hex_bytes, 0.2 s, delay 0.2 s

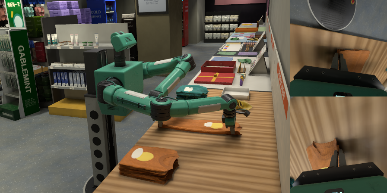R 457 699 1505, 23 93 28, -32 34 -89, 5. L 62 698 1651, 12 94 33, 32 -35 88, 4. Base. Camera 727, -1 30 95, 100 5 0

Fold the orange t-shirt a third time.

8008087FD7F67FD7FE8C58018067FE8008008008AE800800800
